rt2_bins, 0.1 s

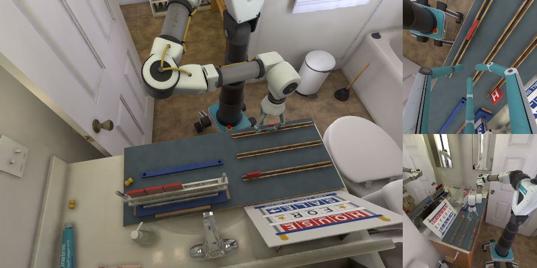R 421 -111 149, -1 0 -100, 96 -27 -1, 29, tips 0 -21 199, 18 10 200, -18 10 199. Base. Camera 737 -507 945, -45 16 -88, 42 90 -5

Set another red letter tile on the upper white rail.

0 125 144 120 128 128 128 212 128 128 128 128 128 128 128 128 128 128 128 128
